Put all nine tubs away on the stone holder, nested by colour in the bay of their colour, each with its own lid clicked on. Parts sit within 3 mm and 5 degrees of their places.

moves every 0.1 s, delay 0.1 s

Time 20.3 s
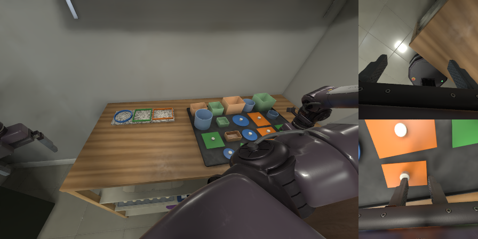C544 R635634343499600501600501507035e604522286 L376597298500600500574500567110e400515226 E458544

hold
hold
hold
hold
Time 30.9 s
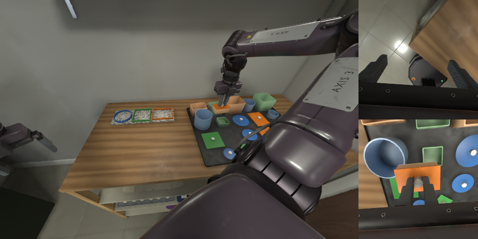C544 R552598382500600500598500518016e578510315 L376596297500600500574500567110e399515225 E458544

R466503543e453508539
R467506543501499500500
R471514536
R478522527501499500500
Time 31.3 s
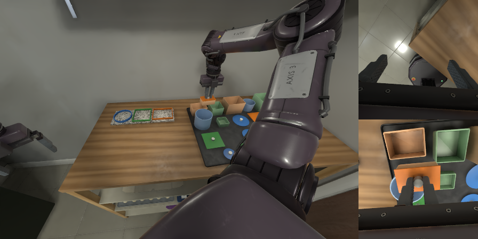C544 R537601400500600500598500519016e558514329 L376596297500600500574500567110e399515225 E458544

R487521517
R493515509
R497507503
hold
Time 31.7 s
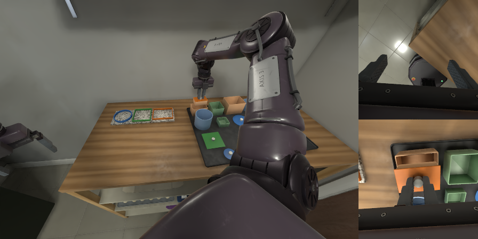C545 R532610407500600500598500520016e552519333 L377596297500600500574500567110e400514224 E458544

hold
hold
hold
hold
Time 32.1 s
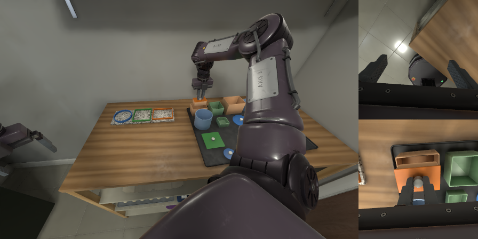C544 R532610408500600500598500520016e552519334 L376596297500600500574500567110e399515225 E458544

hold
R501498498
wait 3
R500505499
R500513499
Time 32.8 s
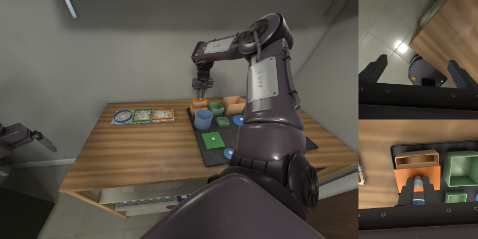C544 R532611408500600500598500520016e552519334 L376596297500600500574500567110e399515225 E458544

R500522499
R500528498
R500528498
R500523498500500501500
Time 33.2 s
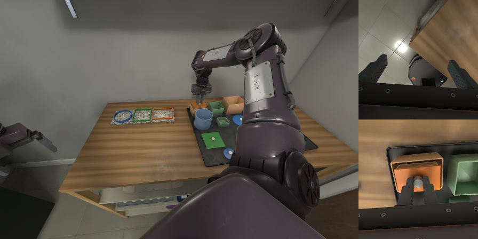C544 R532621408501600500598499520016e552523336 L376596297500600500574500567110e399515225 E458544

R500515498
R501508498
hold
hold
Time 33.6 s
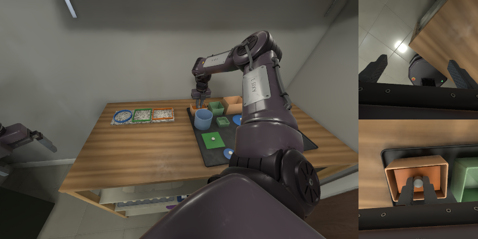C544 R532627408500600500598500520016e552527337 L376596297500600500574500567110e399514224 E458544

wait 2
R500499498
R499500499
R499501499
R500501498
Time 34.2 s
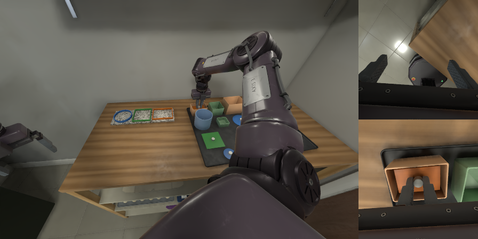C544 R532628408500600500598500520016e552528338 L376596297500600500574500567110e399515225 E458544

hold
R501500498500500500510
hold
R500499498
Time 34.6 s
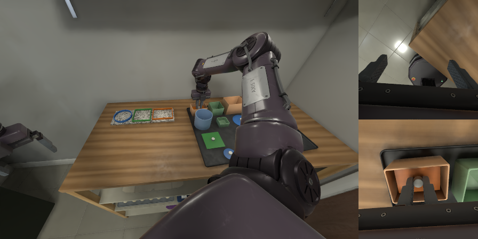C544 R532629408500600500598500520016e552528338 L376596297500600500574500567110e399515225 E458544

hold
hold
hold
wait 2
R500487498
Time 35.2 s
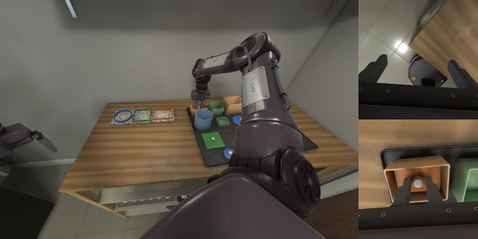C544 R532629408500600500598500520026e552528338 L376596297500600500574500567110e399515225 E458544

R503476497500500500510
R514471492
R528473485
R541480479
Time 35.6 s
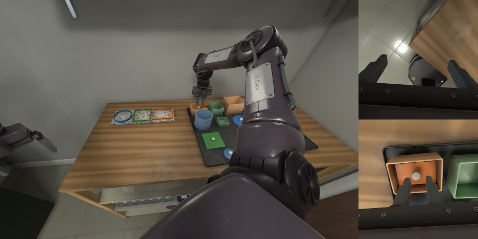C544 R536619406500600500598500520026e558521333 L377596297500600500574500567110e400514224 E458544

R549488476e539496482
R552494474500501500500
R552497474
R551499474
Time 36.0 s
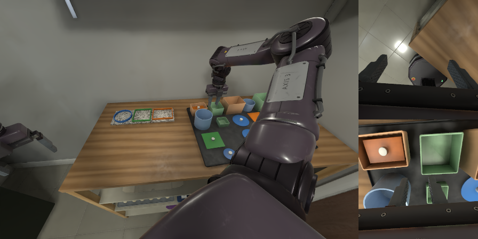C544 R557615396499600500598501519036e577520324 L376596297500600500574500567110e399515225 E458544

R551500474
R551502474500501499500
R552503474
R552503474
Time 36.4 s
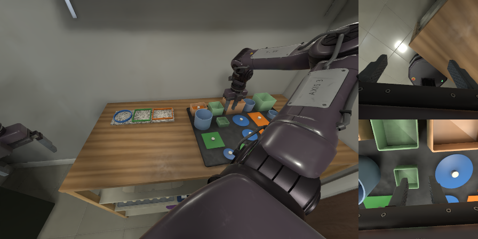C544 R579616386499600500598500519036e588520313 L376596297500600500574500567110e399515225 E458544

R552504474
R551505474
R551506474500501500500
R551506474
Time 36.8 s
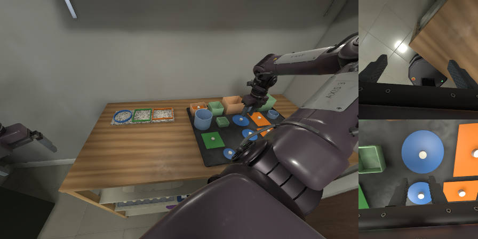C544 R602618376500600500598500518036e593517304 L376596297500600500574500567110e399515225 E458544

R550508475
R545508478
R538509480
R527508486500501499500
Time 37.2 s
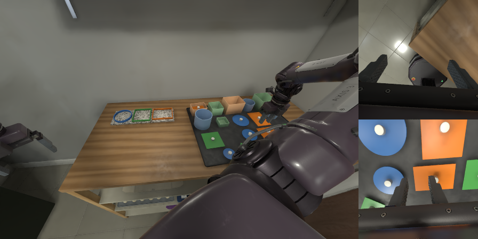C544 R620622367499600500598501518036e595518301 L376596297500600500574500567110e399515225 E458544

R516507491
R507504495
hold
R501499498
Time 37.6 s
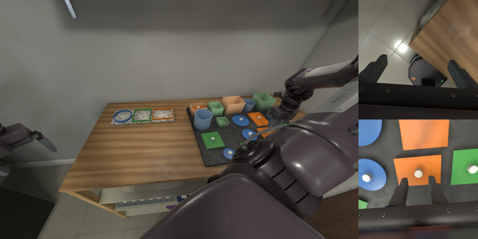C544 R629625363500600500599500517036e596519300 L376596297500600500574500567110e399515225 E458544

hold
R500500498
R499505499
R499512499
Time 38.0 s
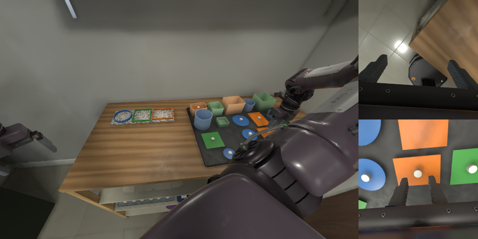C544 R629626363500600500599500517036e596520301 L376596297500600500574500567110e399515225 E458544

R500518499
R500520499
R500516499
R499509499
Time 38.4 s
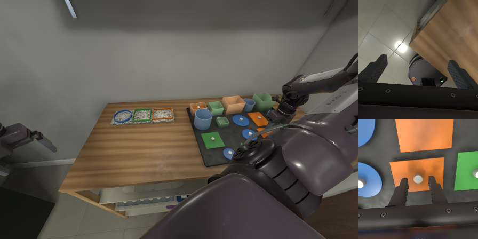C544 R629633363500600500599500517036e597523302 L376596297500600500574500567110e399515225 E458544

R500503498
hold
hold
R500499499500500500464
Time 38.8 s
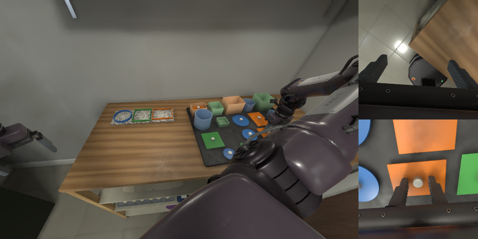C544 R629635363500600500599500517036e598525303 L376596297500600500574500567110e399515225 E458544

R500500499
hold
hold
hold
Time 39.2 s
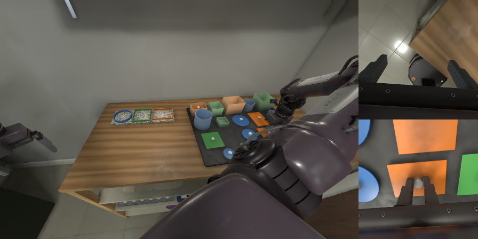C544 R629636363500600500599500517016e598525303 L376596297500600500574500567110e399515225 E458544

hold
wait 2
R499488499
R496476500
R483470506
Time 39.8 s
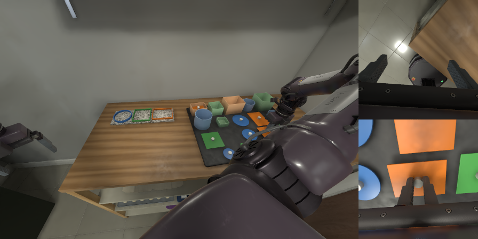C544 R628631363500600500599500517016e597522302 L376596297500600500574500567110e399515225 E458544

R468470513
R458472518500499500500
R454476521
R452479522
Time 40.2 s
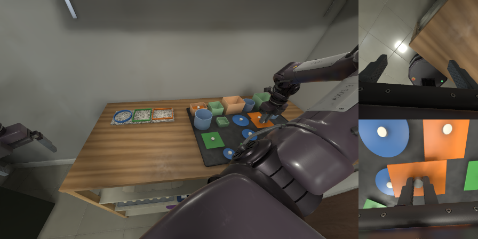C544 R611619371501600500598499518016e593516303 L376596297500600500574500567110e399515225 E458544

R451479522
R451480521
R451480521500499501500e488502518
R450481522
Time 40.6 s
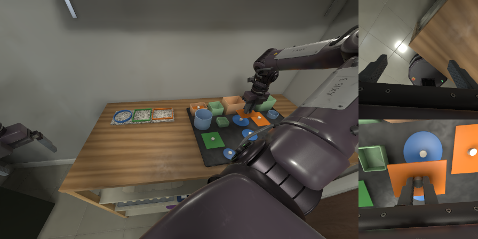C544 R593612380500600500598500518016e589514306 L376596297500600500574500567110e399515225 E458544

R450483522
R449487522
R448491523501499500500
R448496523
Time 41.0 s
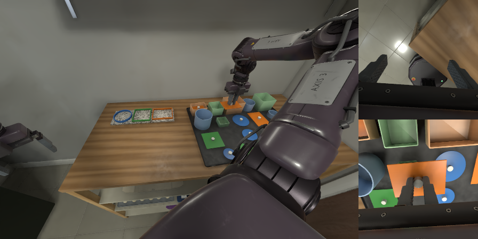C544 R568605391500600500598500519016e579515318 L376596297500600500574500567110e399515225 E458544

R448499523
R448502523
R449504522500499501500
R454506520
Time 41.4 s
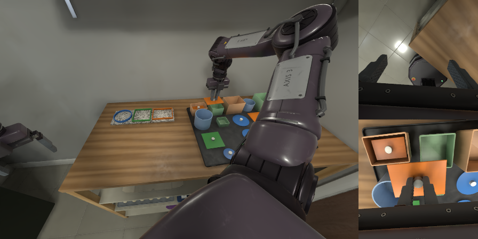C544 R545606402500600500598500520016e563516329 L376596297500600500574500567110e399515225 E458544

R461508517
R472509511
R484508506501499500500
R494503501
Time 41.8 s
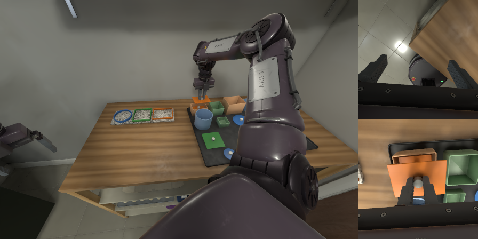C544 R533611408500600499598500520016e552519334 L377596297500600500574500567110e400514224 E458544

R498499499
hold
hold
R500505499
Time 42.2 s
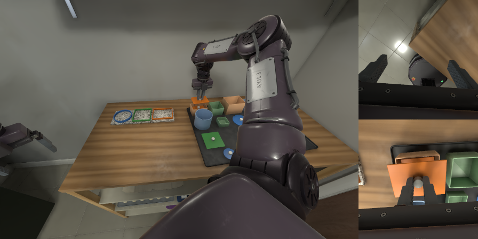C544 R532611408500600500598500521016e552520334 L376596297500600500574500567110e399514225 E458544

R500511499
R501516498
R501518498
R501515498
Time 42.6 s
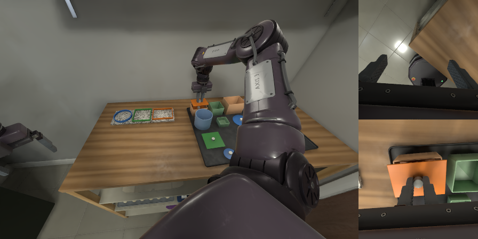C544 R532618408500600500598500521016e552523336 L376596297500600500574500567110e400514225 E458544

R500509498
R499505498
R500505498
R500506498
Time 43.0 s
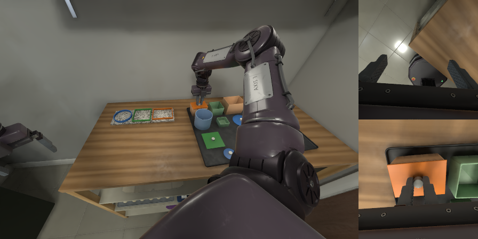C544 R532622408500600500598500521016e552525336 L376596297500600500574500567110e400514225 E458544

R500507498
R500509498
R500512498
R501512498
